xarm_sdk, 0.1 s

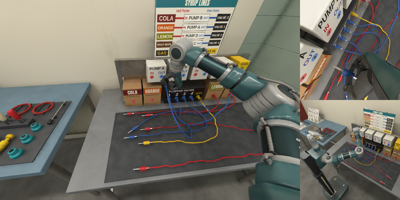R 623 -141 228, 24 60 -76, 1 -79 -62, 4, tips 18 33 106, 18 59 109, 6 45 63, -10 43 56, -22 41 51. Base. Head -6 41. Camera 137 -11 567, 75 -8 -66, -10 -99 0
arm.set_servo_cartesian([622.9, -140.6, 227.9, -141.0, -11.6, -8.2])
arm.set_gripper_position(32)
arm.move_thumb(18.2, 33.3, 106.3)
arm.move_index(18.2, 59.2, 108.5)
arm.move_middle(6.3, 44.7, 62.7)
arm.move_ring(-10.1, 43.2, 56.0)
arm.move_little(-21.6, 41.5, 51.3)
base.move(0.0, 0.0, 0.0)
head.move(-5.9, 41.0)

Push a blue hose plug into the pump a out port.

arm.set_servo_cartesian([630.0, -140.4, 227.1, -140.9, -11.8, -8.0])
arm.set_gripper_position(0)
arm.move_thumb(20.3, 55.2, 92.7)
arm.move_index(23.2, 36.9, 92.4)
arm.move_middle(6.3, 44.8, 62.7)
arm.move_ring(-10.2, 43.5, 55.7)
arm.move_little(-21.2, 41.5, 51.3)
base.move(0.0, -0.1, 0.0)
head.move(-5.9, 41.1)
